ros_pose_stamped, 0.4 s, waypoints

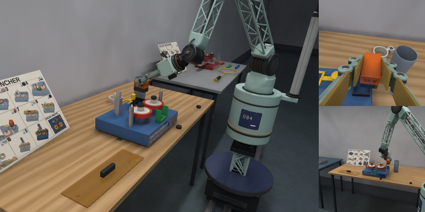R 535 -575 187, -7 -82 -57, -100 7 1, 43. Base. Camera 1726 73 570, -85 -38 -36, -44 89 9
pose: {position: {x: 0.5346, y: -0.5749, z: 0.1873}, orientation: {x: 0.605, y: -0.646, z: 0.313, w: 0.344}}
gripper: {position: 0.0431}
base: {forward: 0.0000, left: 0.0000, turn_left: 0.000}

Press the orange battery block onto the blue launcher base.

pose: {position: {x: 0.5534, y: -0.5780, z: 0.1540}, orientation: {x: 0.627, y: -0.628, z: 0.325, w: 0.326}}
gripper: {position: 0.0336}
base: {forward: -0.0002, left: 0.0000, turn_left: 0.000}
